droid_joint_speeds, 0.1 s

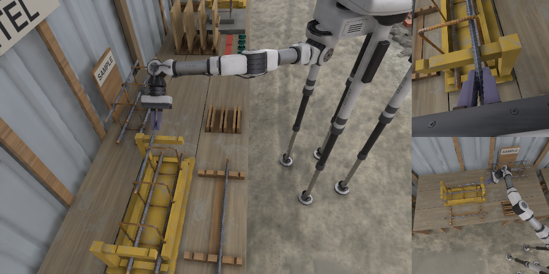R joints -24 104 110 47 111 87 -93, 976 177 159, 23 67 -70, 95 -32 0, 10. Torso joints 611. Base. Camera 881 903 873, -9 -66 -75, -98 21 -7

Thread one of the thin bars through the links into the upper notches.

[0.00, -0.02, 0.06, 0.06, 0.08, 0.00, -0.09, 1.00, 0.000, 0.000, 0.000, 0.00]
